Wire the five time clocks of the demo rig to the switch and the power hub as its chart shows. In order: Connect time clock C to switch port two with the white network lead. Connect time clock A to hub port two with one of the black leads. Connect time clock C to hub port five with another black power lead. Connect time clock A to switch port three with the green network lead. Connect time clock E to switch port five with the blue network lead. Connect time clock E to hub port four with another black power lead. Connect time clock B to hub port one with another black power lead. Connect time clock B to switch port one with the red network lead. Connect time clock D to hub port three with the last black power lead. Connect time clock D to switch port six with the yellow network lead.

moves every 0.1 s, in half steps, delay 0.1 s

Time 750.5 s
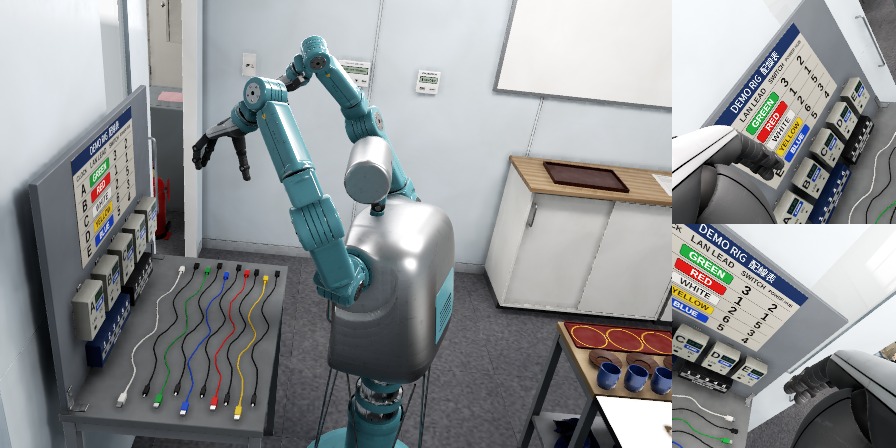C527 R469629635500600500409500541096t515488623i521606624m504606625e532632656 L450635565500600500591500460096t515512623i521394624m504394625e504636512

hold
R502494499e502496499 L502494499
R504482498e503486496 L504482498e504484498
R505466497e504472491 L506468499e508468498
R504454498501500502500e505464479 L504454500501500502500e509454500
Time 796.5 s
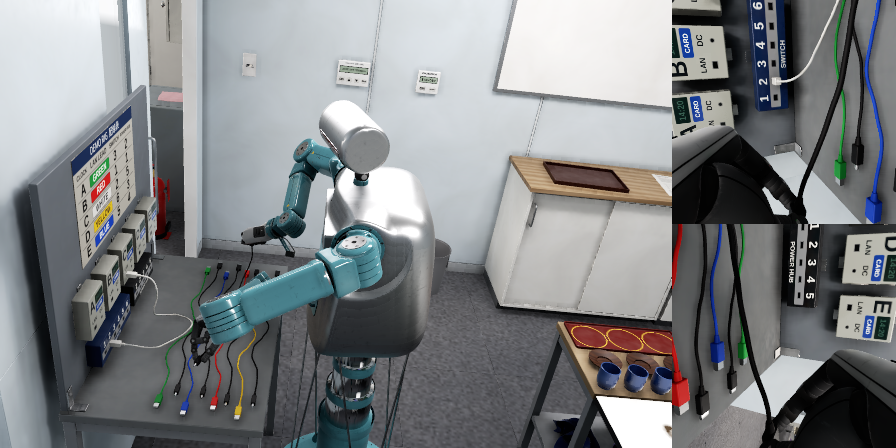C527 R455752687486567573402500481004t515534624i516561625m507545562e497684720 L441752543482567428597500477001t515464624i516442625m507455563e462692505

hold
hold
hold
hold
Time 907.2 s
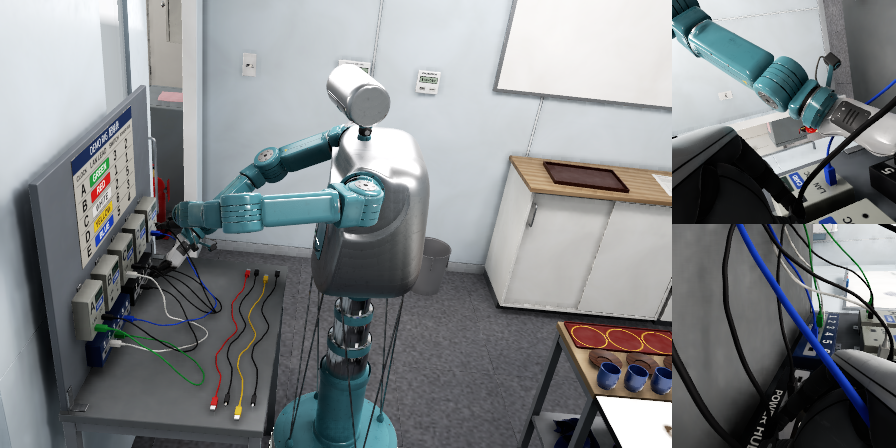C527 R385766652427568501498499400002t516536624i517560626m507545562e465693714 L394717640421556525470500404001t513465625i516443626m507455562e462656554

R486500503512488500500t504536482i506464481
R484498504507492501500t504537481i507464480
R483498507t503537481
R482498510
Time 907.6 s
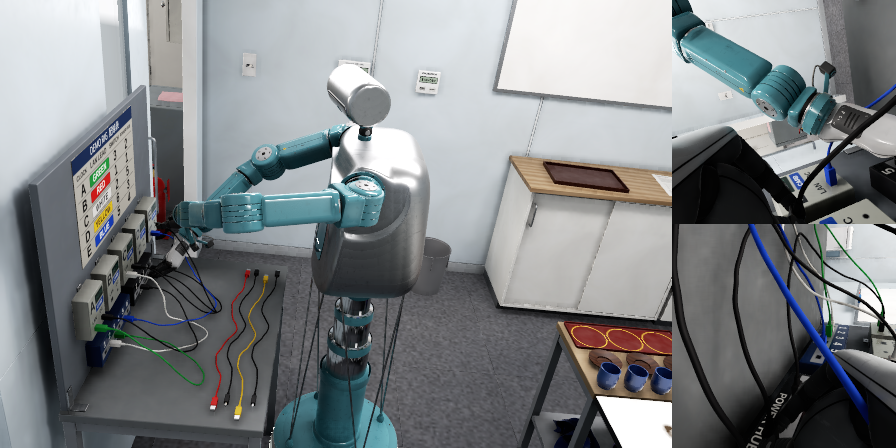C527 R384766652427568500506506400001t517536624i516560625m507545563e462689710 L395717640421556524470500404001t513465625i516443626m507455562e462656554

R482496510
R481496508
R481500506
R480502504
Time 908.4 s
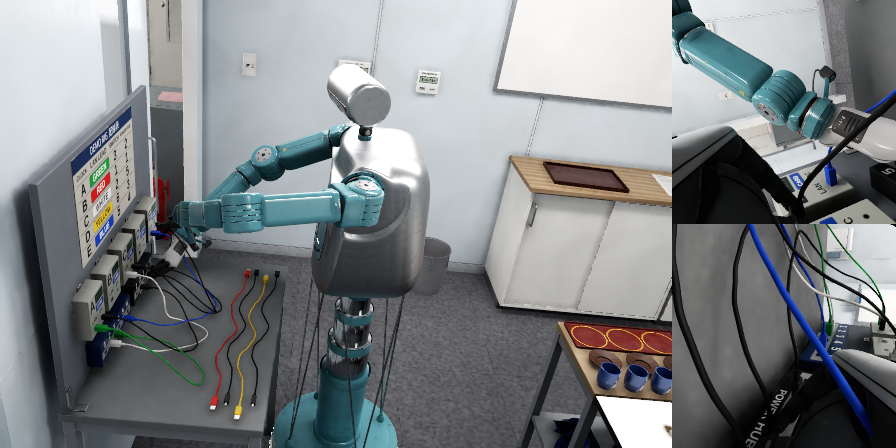C527 R383766652427568499506506400001t518536624i516560625m507545563e462689708 L395717640421556525470500404001t513465625i516443626m507455562e462656554

R491500505498506501500
R496500502496510500500
R497500499494512501500
R497500499492512502500t503537480m500500499
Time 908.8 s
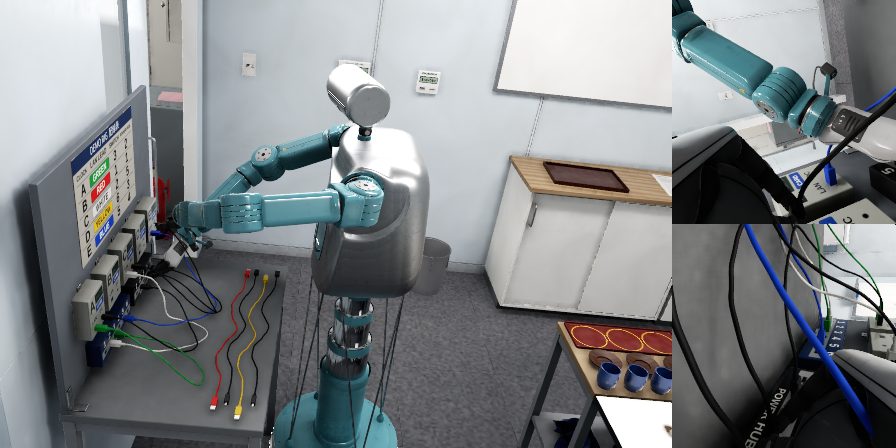C527 R383766652427569501502503400002t517536624i516560625m507545563e463689710 L394717640421556525470500404001t513465625i516443626m507455562e462656554

R496500500494508501500
hold
hold
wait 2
R500500500
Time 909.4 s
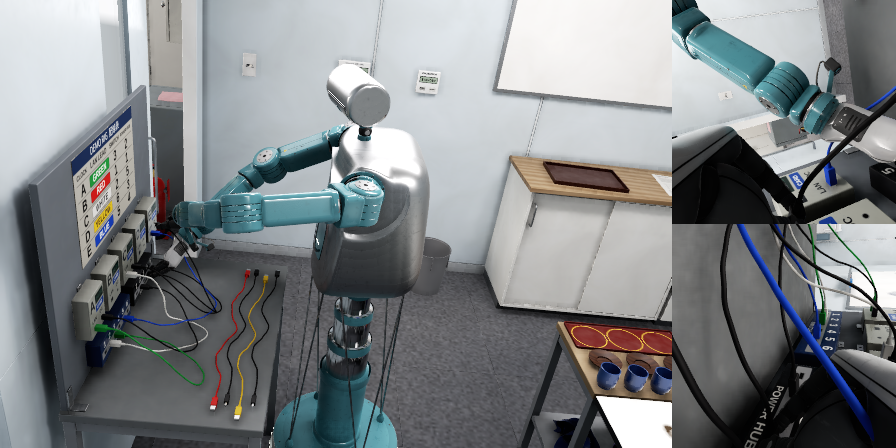C527 R383766652427568502498500400002t516536624i516560625m507545562e464692711 L394717640421556525470500404001t513465625i516443626m507455562e462656554

R503500501
R504500500
R504500500t505535483i507467483
Rt505529487i506472487
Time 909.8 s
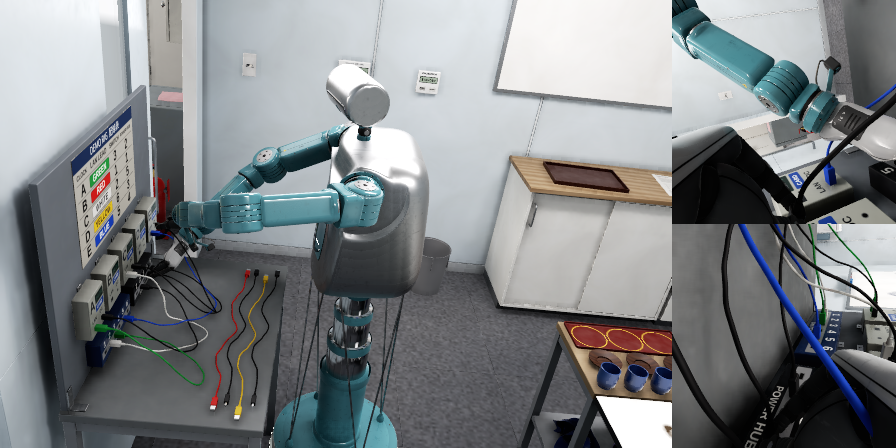C527 R383766652427568502498500400002t516536624i516560625m507545562e464692712 L394717640421556525470500404001t513465625i516443626m507455562e462656554

Rt505533484i506469484
Rt506536482i507466482 L500500500
R504500500t506538480i507464480
hold
Ri507464480
Rt507537480
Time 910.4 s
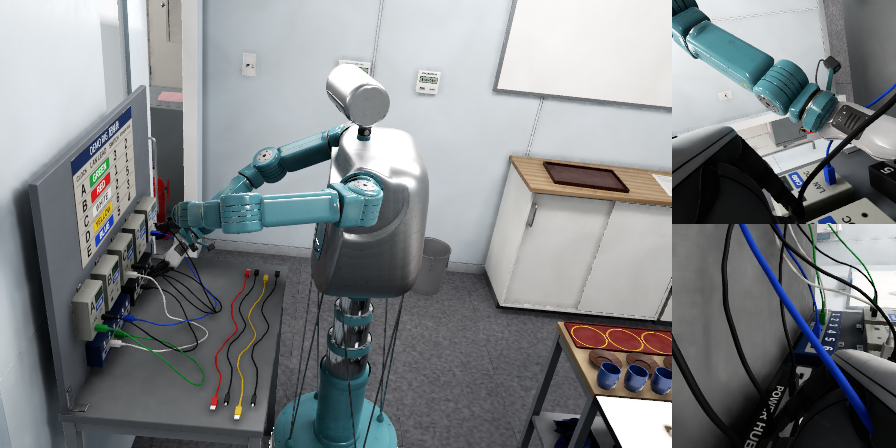C527 R383766652427568502498500400001t516536624i516560625m507545562e464692712 L394717640421556525470500404001t513465625i516443626m507455562e462656554

hold
hold
R503500501t504526489i504475489
R503498501t501506498i501494498
Rt500499500i500501500
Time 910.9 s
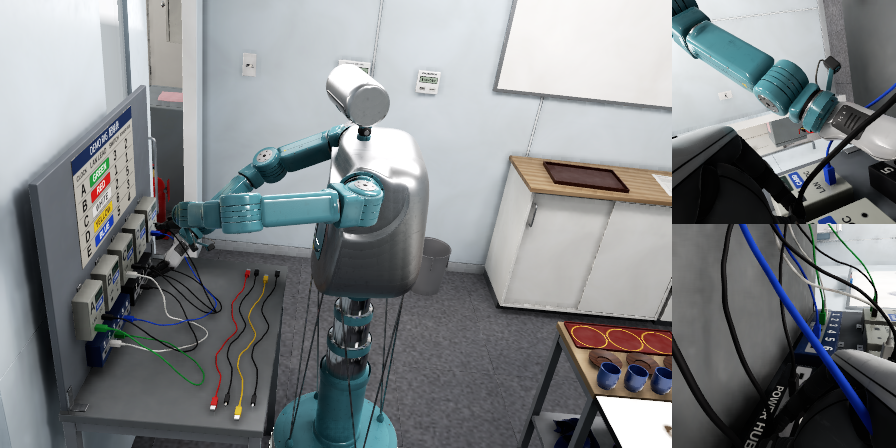C527 R383766652427568502498500400002t517536624i517560626m507545562e464692712 L394717640421556525470500404001t513465625i516443626m507455562e462656554

R503498501t500499500i499501500
R504496500t500498500i500501500
R509492500t500498500i500501500
R522480499t500492499i500506499m500500502
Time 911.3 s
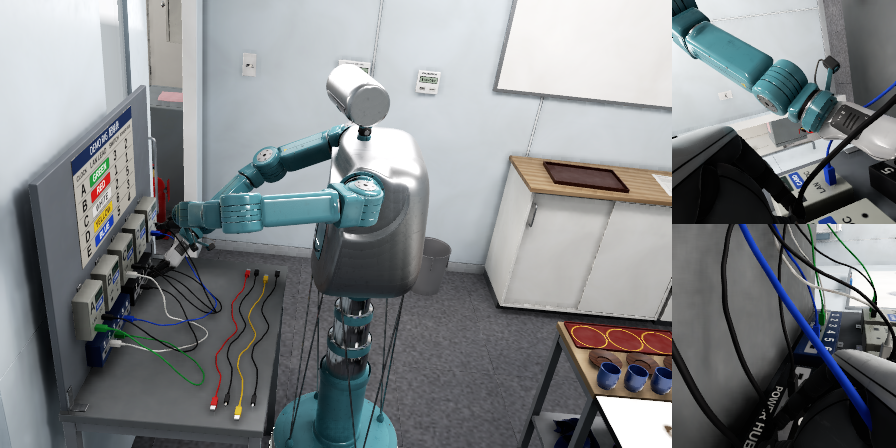C527 R384766652427568502498500400006t516534625i516563626m507545562e464692713 L394717640421556525470500404001t513465625i516443626m507455562e462656554

R538464498t499493500m500499506
R552442494t499495500i499503500
R560422492t499499500i499499500m499500506
R559410495501498497500m499500506
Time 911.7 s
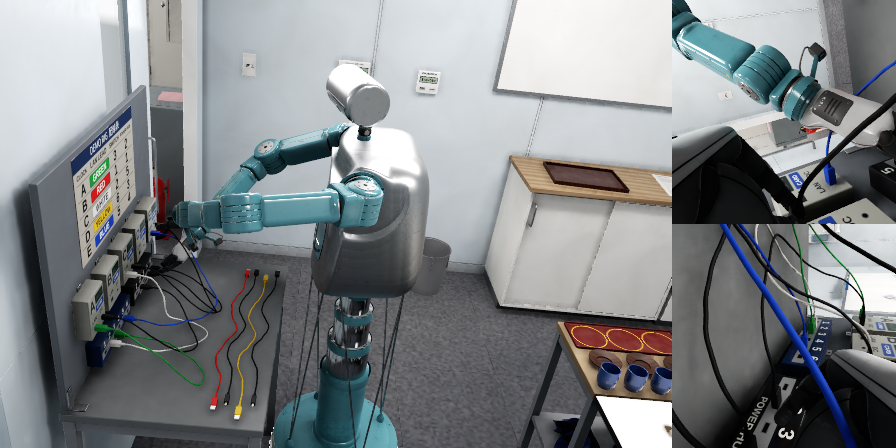C527 R391758651427568502497500400015t516527624i516568625m507544567e464687723 L394717640421556525470500404001t513465625i516443626m507455562e462656554

R554406502501494497500i500499500
R545406519501484497500m500499503
R536406537501474497500m500500502 L499500503
R525410557500468496500 L501504518499496498500
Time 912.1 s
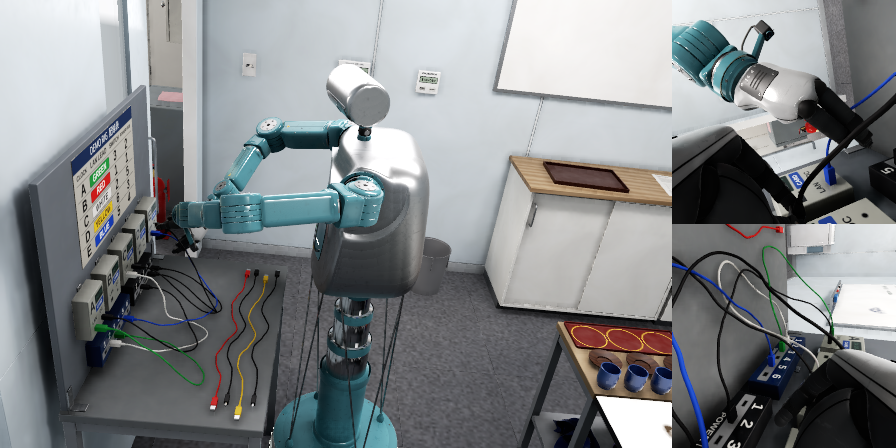C527 R403738652427568498503501400014t515527624i515567625m506544573e463671735 L394717640421556525470500404001t513465625i516443626m507455562e462656554

R515416569500466496500 L502510533500492496500
R507420579500466496500 L503514551499488494500
R499420581502466495500 L502518563498484492500
R479424571502466495500e520416491 L504522571498482492500t501488497
